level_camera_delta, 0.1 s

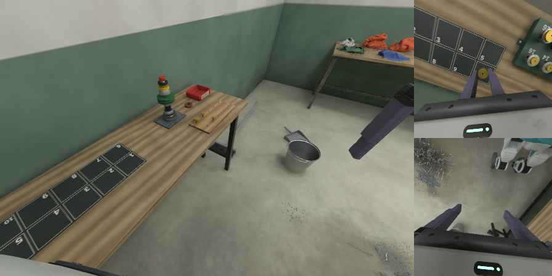R 360 224 181, 0 100 0, -98 0 21, 128. L -594 413 118, 0 100 0, -5 0 -100, 30. Base. Camera 549, 0 70 72, 100 0 0

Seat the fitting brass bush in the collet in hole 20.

R501500500500500500500 L501499500500500500470 B443497567
